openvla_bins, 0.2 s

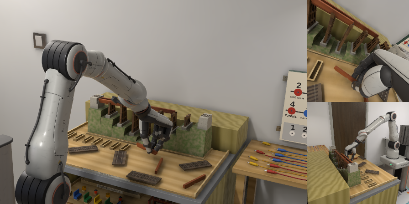R -5 184 1689, -4 95 30, 70 -19 68, 2, tips 22 54 176, 34 79 178, 9 78 178, -14 59 81, -31 59 73. Base. Camera 1597, 3 -95 -30

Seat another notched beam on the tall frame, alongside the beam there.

128 127 128 128 128 128 0 128 128 128 128 128 128 128 128 128 128 128 128 128 128 128 128 128 128
